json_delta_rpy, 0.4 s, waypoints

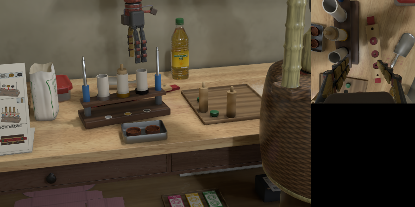R 728 285 205, -2 0 -100, 100 -6 -2, 85. Camera -885 1020 742, 82 -42 -39, -46 -89 -3

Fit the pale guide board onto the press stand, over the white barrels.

{"arm": {"position": {"x": 65.8, "y": -20.0, "z": -137.9}, "rotation": {"roll": 0.3, "pitch": -0.7, "yaw": 6.1}, "grip": 0.65}}
